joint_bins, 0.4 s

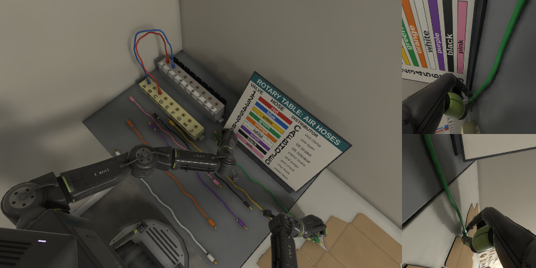R joints 87 40 -123 72 33 -63 54, 613 -449 24, -5 -73 -68, 100 -7 0, 1, tips 17 35 124, 17 59 126, 6 45 63, -10 43 56, -22 42 51. L joints 72 -10 -99 33 24 -75 42, 662 81 16, 7 73 -68, -100 9 -1, 0, tips 9 -36 123, 17 -56 126, 6 -43 71, -10 -40 63, -21 -39 56. Torso joints 457. Base. Camera 276 -168 1034, 30 28 -91, 70 -71 1

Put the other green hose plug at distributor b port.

128 128 128 128 128 128 128 0 128 128 128 128 128 128 128 128 128 128 128 128 128 128 128 130 129 129 131 128 125 128 0 129 142 138 124 112 141 128 128 126 128 128 126 128 128 127 128 128 128 128
